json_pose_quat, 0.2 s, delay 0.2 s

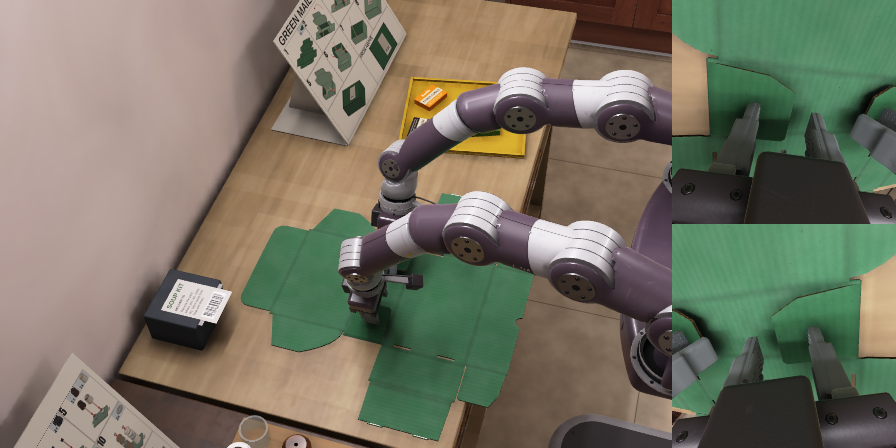R 583 -59 32, -1 29 -96, -1 -96 -29, 46. L 583 56 32, 0 -29 -96, 1 -96 29, 46. Base. Camera 189 1063 1489, 27 -61 -75, -94 -33 -7
{"right": {"position": [0.583, -0.059, 0.032], "rotation": [0.146, -0.989, 0.003, 0.007], "gripper": 0.046}, "left": {"position": [0.583, 0.056, 0.032], "rotation": [0.147, 0.989, 0.004, 0.001], "gripper": 0.046}, "base": [0.000, 0.000, 0.000]}

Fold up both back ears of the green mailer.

{"right": {"position": [0.584, -0.074, 0.099], "rotation": [0.138, -0.990, 0.003, 0.005]}, "left": {"position": [0.582, 0.071, 0.100], "rotation": [0.140, 0.990, 0.004, 0.004]}}
